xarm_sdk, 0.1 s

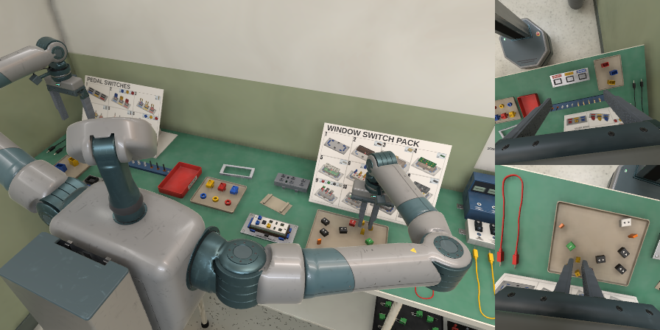R 586 -441 57, 0 0 -100, -12 99 0, 21. L 436 587 301, 0 0 -100, 0 100 0, 128. Base. Camera -295 -442 992, 69 34 -64, 42 -91 -3
right.set_servo_cartesian([586.3, -440.8, 56.7, -180.0, -0.1, -173.3])
right.set_gripper_position(138)
left.set_servo_cartesian([435.9, 587.3, 300.7, -179.9, -0.1, 180.0])
left.set_gripper_position(850)
base.move(0.0, 0.0, 0.0)

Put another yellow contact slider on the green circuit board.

right.set_servo_cartesian([586.2, -440.1, 50.9, -179.8, -0.1, -173.3])
left.set_servo_cartesian([435.9, 587.2, 300.8, -180.0, 0.0, 180.0])
base.move(0.1, 0.0, 0.0)
